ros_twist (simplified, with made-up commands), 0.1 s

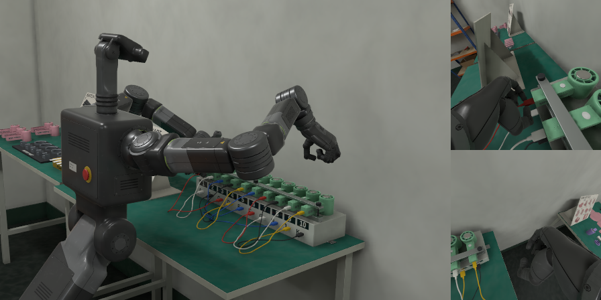R 473 -428 323, 14 26 -96, 65 -75 -10, 11, tips 17 29 107, 18 66 107, 6 44 74, -10 40 66, -22 39 59. L 540 264 100, 37 4 -93, 5 -100 -2, 5, tips 17 -32 106, 18 -60 109, 7 -45 63, -11 -43 56, -22 -42 51. Base. Camera -777 -1542 776, 61 76 -25, 78 -62 1

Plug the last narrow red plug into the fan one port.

right_twist: {linear: {x: 0.000, y: 0.000, z: 0.000}, angular: {x: 0.00, y: 0.00, z: 0.00}}
right_gripper: {position: 0.011}
right_thumb: {thumb_x: 0.000, thumb_y: 0.000, thumb_z: 0.000}
right_index: {index_x: 0.000, index_y: 0.000, index_z: 0.000}
right_middle: {middle_x: 0.000, middle_y: 0.000, middle_z: 0.000}
right_ring: {ring_x: 0.000, ring_y: 0.000, ring_z: 0.000}
right_little: {little_x: 0.000, little_y: 0.000, little_z: 0.000}
left_twist: {linear: {x: -0.047, y: 0.004, z: -0.010}, angular: {x: -0.03, y: 0.11, z: -0.14}}
left_gripper: {position: 0.013}
left_thumb: {thumb_x: 0.000, thumb_y: 0.000, thumb_z: 0.000}
left_index: {index_x: 0.000, index_y: 0.000, index_z: 0.000}
left_middle: {middle_x: 0.000, middle_y: 0.010, middle_z: 0.040}
left_ring: {ring_x: 0.000, ring_y: -0.010, ring_z: 0.020}
left_little: {little_x: 0.000, little_y: 0.000, little_z: 0.000}
cmd_vel: {linear: {x: 0.000, y: 0.000}, angular: {z: 0.00}}
